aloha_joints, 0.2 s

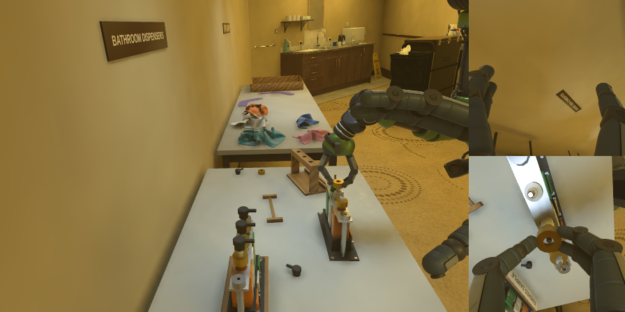R joints -17 -11 122 -18 -77 -149, 427 -146 196, -3 3 -100, -97 26 3, 24, tips 0 -20 145, 12 21 146, -12 21 146. L joints 35 3 141 -11 -87 -46, 511 495 521, 96 28 -8, -25 64 -73, 126, tips 0 75 145, 12 -74 147, -12 -74 147. Torso joints 788. Base. Camera 626 766 653, 11 -92 -37, -99 -10 -7
[0.615, 0.045, 2.468, -0.185, -1.511, -0.808, 1.00, 0.000, 0.075, 0.145, 0.012, -0.074, 0.147, -0.012, -0.074, 0.147, -0.295, -0.200, 2.135, -0.323, -1.348, -2.604, 0.19, 0.000, -0.020, 0.145, 0.012, 0.021, 0.146, -0.012, 0.021, 0.146, 0.788, 0.000, 0.000, 0.000]

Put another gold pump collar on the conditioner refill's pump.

[0.615, 0.045, 2.468, -0.186, -1.512, -0.809, 1.00, 0.000, 0.075, 0.145, 0.012, -0.074, 0.147, -0.012, -0.074, 0.147, -0.294, -0.206, 2.118, -0.324, -1.326, -2.597, 0.07, 0.000, -0.010, 0.141, 0.012, 0.011, 0.143, -0.012, 0.012, 0.143, 0.788, 0.000, 0.000, 0.000]
